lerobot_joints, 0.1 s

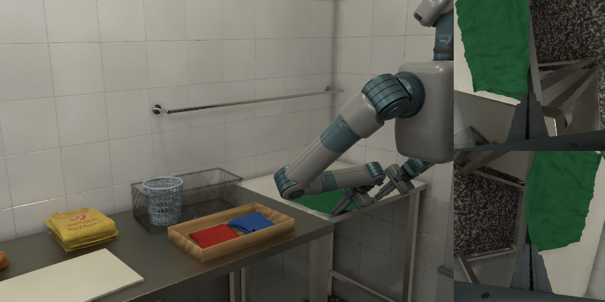R joints 40 56 -97 130 -10 -72 4, 466 -254 31, 68 5 -73, 73 5 68, 2. L joints 44 18 -101 121 0 -105 13, 448 22 32, 64 4 -76, -76 -5 -65, 2. Torso joints 932. Base. Camera -767 1295 710, 83 -51 -24, -53 -85 -2
{"right_j1.pos": 39.8, "right_j2.pos": 56.1, "right_j3.pos": -97.3, "right_j4.pos": 129.7, "right_j5.pos": -9.7, "right_j6.pos": -71.7, "right_j7.pos": 4.0, "right_grip.pos": 1, "left_j1.pos": 43.5, "left_j2.pos": 18.3, "left_j3.pos": -101.3, "left_j4.pos": 120.9, "left_j5.pos": 0.1, "left_j6.pos": -104.5, "left_j7.pos": 13.5, "left_grip.pos": 1, "t1.pos": 931.9, "forward.pos": 0.0, "left.pos": 0.0, "turn_left.pos": 0.0}

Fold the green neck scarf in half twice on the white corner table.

{"right_j1.pos": 46.0, "right_j2.pos": 57.4, "right_j3.pos": -96.1, "right_j4.pos": 134.2, "right_j5.pos": 4.1, "right_j6.pos": -74.2, "right_j7.pos": -0.7, "right_grip.pos": 0, "left_j1.pos": 45.7, "left_j2.pos": 18.6, "left_j3.pos": -95.7, "left_j4.pos": 124.8, "left_j5.pos": 9.5, "left_j6.pos": -107.0, "left_j7.pos": 10.9, "left_grip.pos": 0, "t1.pos": 931.6, "forward.pos": 0.2, "left.pos": 0.0, "turn_left.pos": 0.0}
